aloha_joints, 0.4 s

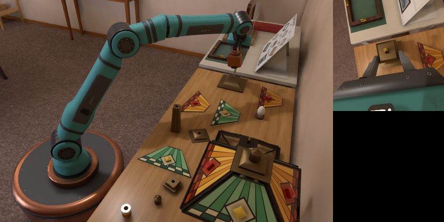R joints -61 29 64 24 66 127, 452 883 214, -16 49 -86, 95 32 1, 55. Base. Camera 1016 -321 809, -52 58 -62, 74 67 1
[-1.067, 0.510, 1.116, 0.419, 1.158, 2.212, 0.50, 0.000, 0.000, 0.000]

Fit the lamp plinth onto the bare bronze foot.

[-1.068, 0.519, 1.266, 0.454, 1.015, 2.136, 0.41, 0.000, 0.000, 0.000]
